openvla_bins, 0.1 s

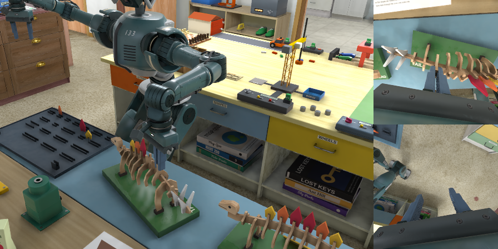R -774 -418 1669, -2 88 48, -100 -4 4, 61. L -76 113 995, -3 88 48, -60 -40 69, 5. Base. Camera 745, 3 -87 -49

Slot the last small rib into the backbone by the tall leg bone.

128 128 128 128 128 128 141 128 131 129 128 128 128 0 128 128 128
